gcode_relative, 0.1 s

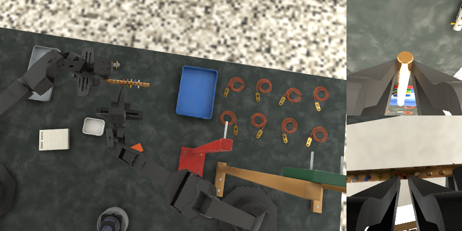R 460 4 111, 99 4 -10, -2 99 11, 8. L 481 62 118, 3 -42 -91, 100 2 2, 13. Camera 247 -185 965, 16 1 -99, 9 -100 0

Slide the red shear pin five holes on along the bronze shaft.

T1 G91 G1 X-3.2 Y0.0 Z-0.1 A0.0 B0.0 C0.0 S7.8
T2 G91 G1 X0.0 Y0.0 Z0.0 A0.0 B0.0 C0.0 S8.8
